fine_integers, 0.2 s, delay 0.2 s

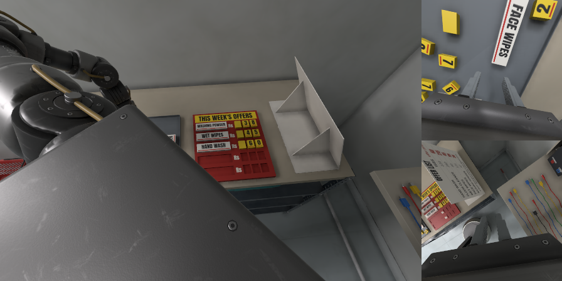R 624 -274 470, 23 19 -96, 47 -88 -6, 20. L 206 611 75, 0 0 -100, 65 76 0, 48. Base. Head 44 58. Camera 100 49 719, 38 37 -85, 70 -72 0
62362,-27355,47039,-29012,-7053,-4074,2015,20629,61081,7536,10876,29469,-21,4781,0,0,0,7698,10068

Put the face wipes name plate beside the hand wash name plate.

62380,-27366,47037,-29014,-7053,-4071,2015,14695,68403,6713,10844,29466,38,4781,12,11,1,7674,10062
